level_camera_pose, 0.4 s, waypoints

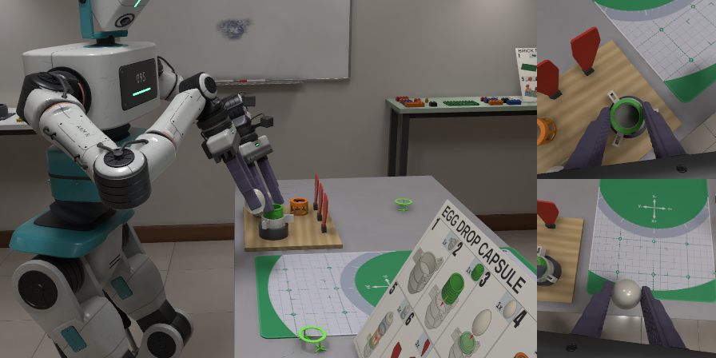R -36 411 1206, 43 90 0, -2 1 -100, 43. L 5 493 1412, 38 90 -19, -45 0 -89, 48. Base. Camera 589, 0 29 96, 100 1 0
R491603552543590500498501400043 L501623603538590481455500411048 B500500500

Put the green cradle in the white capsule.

R491603552543590500498501400039 L501627603538590481455500411038
